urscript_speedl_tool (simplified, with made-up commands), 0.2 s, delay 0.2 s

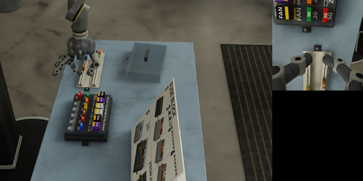R -221 1060 1402, 0 100 0, -100 0 5, 19, tips 0 -22 176, 30 118 162, 0 20 178, -30 120 161. Camera 2027, 0 64 77, 100 0 0

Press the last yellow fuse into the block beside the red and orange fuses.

speedl(in_tool([-0.235, -0.041, 0.004, 0.00, 0.00, 0.00]), a=5)
rq_move(221)
set_thumb([0.000, 0.000, 0.000])
set_index([0.000, 0.004, -0.005])
set_middle([0.000, 0.000, 0.000])
set_ring([0.000, 0.000, 0.000])
